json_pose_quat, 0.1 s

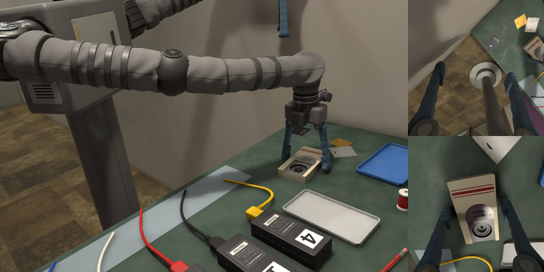R 639 70 22, 0 -2 -100, 94 -34 0, 104. L 536 383 324, 0 0 -100, 20 -98 0, 124. Camera 731 -763 495, -38 83 -41, 92 37 -13
{"right": {"position": [0.639, 0.070, 0.022], "rotation": [0.007, 0.819, 0.573, -0.007], "gripper": 0.104}, "left": {"position": [0.536, 0.383, 0.324], "rotation": [0.000, -0.995, -0.103, 0.000], "gripper": 0.124}}

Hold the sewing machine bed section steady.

{"right": {"position": [0.640, 0.071, 0.020], "rotation": [0.009, 0.818, 0.576, -0.008], "gripper": 0.064}}
